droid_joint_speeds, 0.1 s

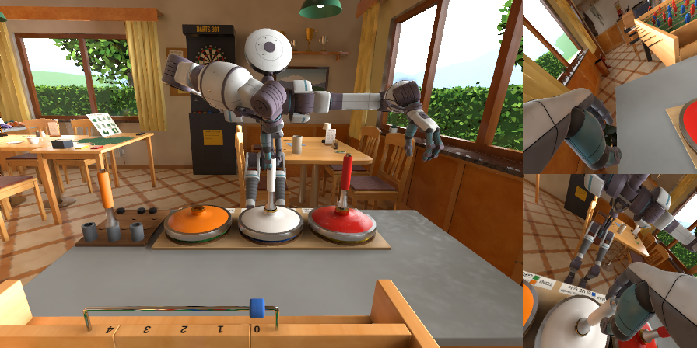R joints 135 21 -112 81 -38 89 67, 685 1 279, 0 2 -100, -96 29 0, 36, tips 21 30 153, 30 86 155, 6 87 154. L joints 112 93 -78 116 66 -68 47, 623 571 302, -1 1 -100, -94 -34 1, 50, tips 22 -23 153, 30 -93 154, 6 -93 154. Torso joints 405. Base. Camera 1563 -43 505, -96 1 -29, 1 100 1

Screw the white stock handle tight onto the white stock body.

[-0.05, -0.37, 0.10, -0.09, -0.68, 0.89, -1.57, 0.70, 0.000, 0.000, 0.000, 0.000, 0.000, 0.000, 0.000, 0.000, 0.000, 0.00, 0.00, 0.00, -0.01, 0.00, 0.01, -0.01, 0.58, 0.000, 0.000, 0.000, 0.000, 0.000, 0.000, 0.000, 0.000, 0.000, -0.001, 0.000, 0.000, 0.00]
